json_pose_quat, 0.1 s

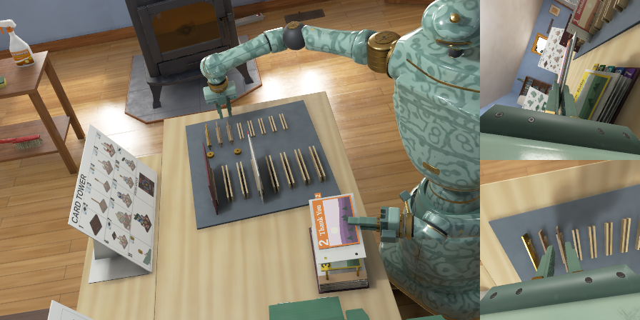R 436 -671 79, -1 -1 -100, -87 50 1, 21. L 518 15 111, 61 -79 -2, -15 -9 -98, 6. Base. Camera 1203 674 1257, -37 -64 -67, -77 62 -16
{"right": {"position": [0.436, -0.671, 0.079], "rotation": [0.007, 0.500, -0.866, 0.001], "gripper": 0.021}, "left": {"position": [0.518, 0.015, 0.111], "rotation": [0.167, -0.289, 0.653, -0.680], "gripper": 0.006}, "base": [0.000, 0.000, 0.000]}

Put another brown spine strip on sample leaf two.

{"right": {"position": [0.437, -0.672, 0.051]}, "left": {"rotation": [0.168, -0.289, 0.652, -0.681], "gripper": 0.000}}
